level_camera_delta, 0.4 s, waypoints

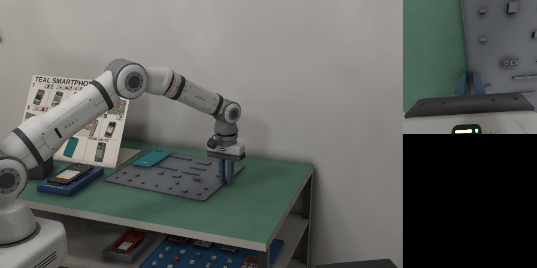R 73 722 1731, 0 100 0, -89 0 45, 16. Base. Camera 1539, 0 31 95, 100 1 0

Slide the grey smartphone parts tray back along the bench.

R500499500500500500486 B500500500
